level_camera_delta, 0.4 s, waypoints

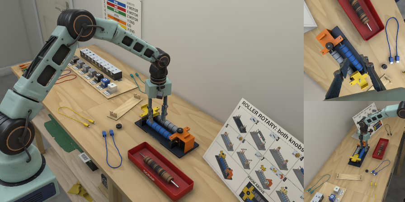R 39 766 1013, 1 100 0, -94 1 -33, 43. Base. Camera 888, 1 56 83, 100 -2 0

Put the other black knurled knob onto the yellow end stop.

R426513529499411501500 B500500500
